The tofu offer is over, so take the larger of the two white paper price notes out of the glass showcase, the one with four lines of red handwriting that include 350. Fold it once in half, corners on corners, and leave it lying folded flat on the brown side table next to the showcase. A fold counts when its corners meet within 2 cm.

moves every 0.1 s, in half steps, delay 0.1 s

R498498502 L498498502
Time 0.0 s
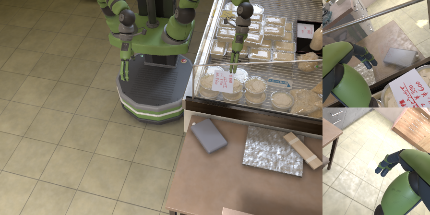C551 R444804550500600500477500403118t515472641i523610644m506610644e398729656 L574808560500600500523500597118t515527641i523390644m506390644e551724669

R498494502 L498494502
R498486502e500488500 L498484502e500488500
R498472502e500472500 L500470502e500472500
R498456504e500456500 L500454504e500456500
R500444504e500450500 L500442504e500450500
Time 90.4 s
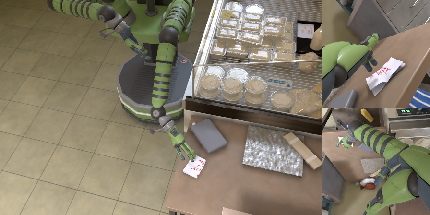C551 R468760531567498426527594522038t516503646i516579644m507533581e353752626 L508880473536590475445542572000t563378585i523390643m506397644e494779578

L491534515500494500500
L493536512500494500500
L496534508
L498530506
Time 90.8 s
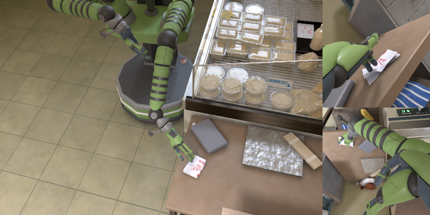C551 R468760531567498426527594522038t516503646i516579644m507533581e353752626 L507887475537590476443542570000t563378585i523390643m506397644e492784578

L500526504
L500520502
L500514502
Lm501502500
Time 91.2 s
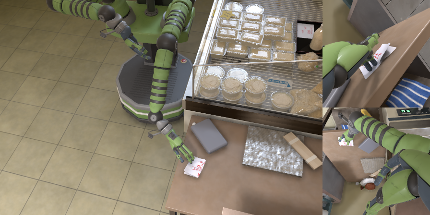C551 R468760531567498426527594522038t516503646i516579644m507533581e353752626 L506891476538589476442543570000t563378585i523390643m506395643e491789578

Lm501505501
Lm502507501
hold
L500504502m502506501
L500490502
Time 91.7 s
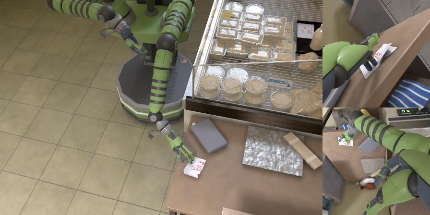C551 R468760531567498426527594522038t516503646i516579644m507533581e353752626 L507891475538589475443544569000t563378585i523390643m506396643e491790578

L504472502
L512452501m501506501
L522440499502498502500m499500500e526450498
L532450498m499497500e526460498
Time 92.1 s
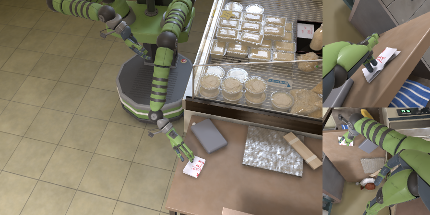C551 R468760531567498426527594522038t516503646i516579644m507533581e353752626 L508886475538589476442543570000t563378585i523390643m508401644e491786578

L536468498500496500500e526480496
L528484500m499497500e514494497
L514492499500498500500
hold
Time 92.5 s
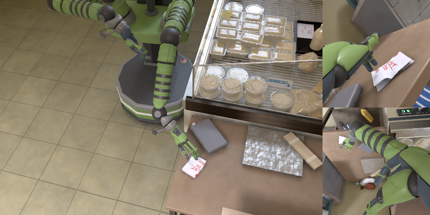C551 R468760531567498426527594522038t516503646i516579644m507533581e353752626 L513881475538590477441543569000t563378585i523390643m506398644e495780578

hold
hold
L510502501500496500500
L518506497500492500500
L524512495500492500500
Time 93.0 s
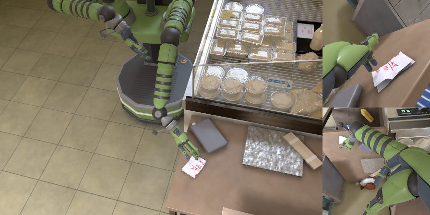C551 R468760531567498426527594522038t516503646i516579644m507533581e353752626 L513881475538590477441542568000t563378585i523390643m506397644e496780578

L520518493500492500500
L516524495
L512530497500496500500
L508530498
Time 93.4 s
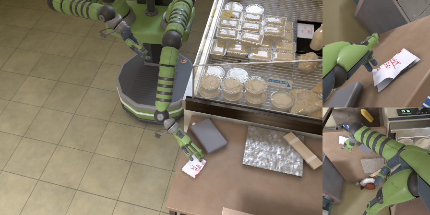C551 R468760531567498426527594522038t516503646i516579644m507533581e353752626 L517884474539590480437542566000t563378585i523390643m506397644e498786577

L504530500500498500500
L502528500
L502526502
L502516502
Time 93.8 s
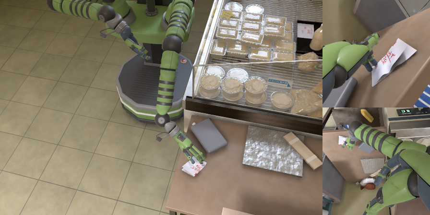C551 R468760531567498426527594522038t516503646i516579644m507533581e353752626 L518890473539590480436542565000t563378585i523390643m506397644e498792576

Lm501503500
Lm501506501
Lm502507501
L500506504502500502500
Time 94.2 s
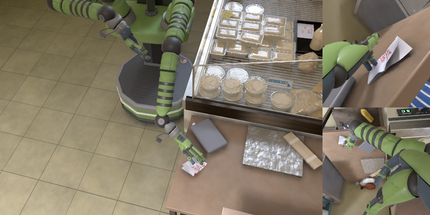C551 R468760531567498426527594522038t516503646i516579644m507533581e353752626 L518891473540589479437543564000t563378585i524390643m506395643e497794577

L500504504m502507501
L498490504
L498472504
L492450504502502502500m500506501
L488436503m499499500
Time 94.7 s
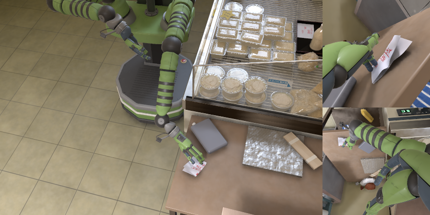C551 R468760531567498426527594522038t516503646i516579644m507533581e353752626 L518890473540589479437543564000t563378585i524390643m508400644e497792577

L478440503500504502500m499496500
L474454504500506502500
L480474505m499498500
L488486503
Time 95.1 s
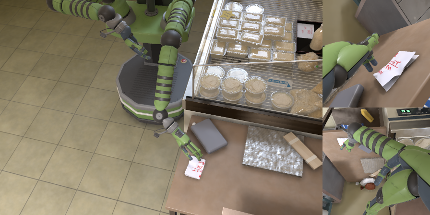C551 R468760531567498426527594522038t516503646i516579644m507533581e353752626 L515881473539590479438542566000t563378585i524390643m507398644e496783577

hold
hold
hold
L495484512
L489468523
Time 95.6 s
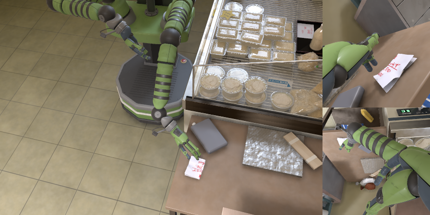C551 R468760531567498426527594522038t516503646i516579644m507533581e353752626 L513879473538590478438542566000t563378585i524390643m506398644e496781578

L480446541
L473432552
L468424558e488410525
L470424558e494414528
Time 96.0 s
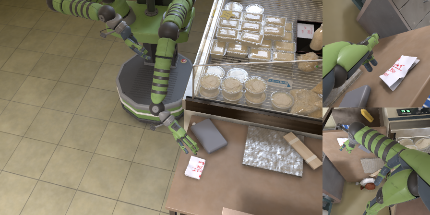C551 R468760531567498426527594522038t516503646i516579644m507533581e353752626 L511872479538590478438542566000t563378585i523390643m506398644e494770580

L475436549
L482452539
L487470523
hold
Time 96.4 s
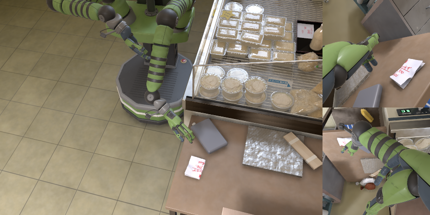C551 R468760531567498426527594522038t516503646i516579644m507533581e353752626 L506861487538590478439543566000t563378585i524390643m506398644e493756585

hold
hold
hold
hold
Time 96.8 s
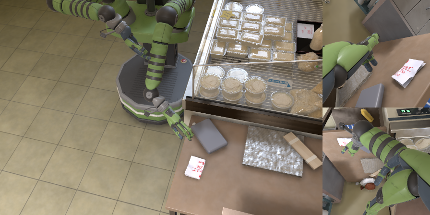C551 R468760531567498426527594522038t516503646i516579644m507533581e353752626 L505859489538590478438542566000t563378585i524390643m506398644e493755586

hold
hold
hold
hold
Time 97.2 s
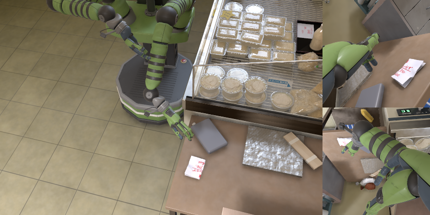C551 R468760531567498426527594522038t516503646i516579644m507533581e353752626 L505859489538590478438542566000t563378585i524390643m506398644e493755586

hold
hold
hold
hold
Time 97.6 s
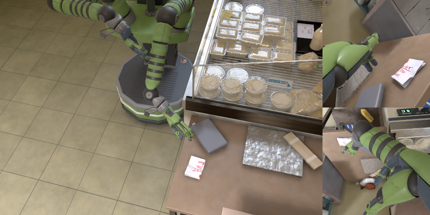C551 R468760531567498426527594522038t516503646i516579644m507533581e353752626 L505859489538590478438542566000t563378585i524390643m506398644e493755586

done
